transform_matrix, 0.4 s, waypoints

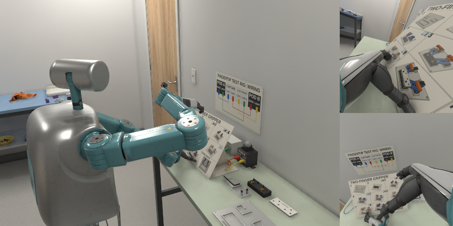R 549 -29 386, 38 66 -64, 87 -50 0, 96, tips 15 -13 123, 21 105 124, 4 106 126. L 673 150 28, 88 -7 -47, -8 -100 0, 96, tips 15 36 106, 21 -129 107, 4 -131 108. Base. Camera -172 -1079 849, 48 81 -35, 85 -52 -4
right matrix: 0.318 0.868 0.380 0.549 0.560 -0.496 0.664 -0.029 0.765 0.002 -0.644 0.386; gripper: 0.096; thumb: 0.015 -0.013 0.123; index: 0.021 0.105 0.124; middle: 0.004 0.106 0.126
left matrix: 0.470 -0.084 0.879 0.673 -0.039 -0.996 -0.074 0.150 0.882 0.000 -0.472 0.028; gripper: 0.096; thumb: 0.015 0.036 0.106; index: 0.021 -0.129 0.107; middle: 0.004 -0.131 0.108
base: 0.000 0.000 0.000

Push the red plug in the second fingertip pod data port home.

right index: 0.021 0.105 0.125; middle: 0.004 0.106 0.125
left matrix: 0.470 -0.083 0.879 0.663 -0.039 -0.997 -0.073 0.156 0.882 0.000 -0.472 0.033; thumb: 0.016 0.036 0.106; index: 0.021 -0.130 0.108; middle: 0.005 -0.131 0.108
